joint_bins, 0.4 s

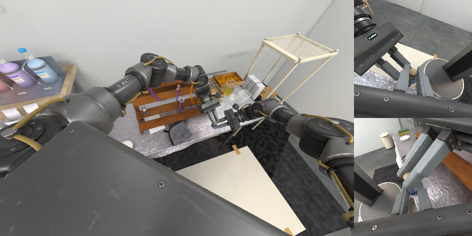R joints 75 8 -114 48 -38 66 -154, 531 -4 109, -49 73 -47, 83 56 0, 18. L joints 80 11 -108 59 -47 54 -154, 529 1 145, -46 -68 -57, -83 56 0, 15. Torso joints 712. Camera 115 33 696, 51 26 -82, 45 -89 0

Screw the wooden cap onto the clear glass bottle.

130 113 103 105 141 158 128 0 133 115 108 110 130 153 115 0 128
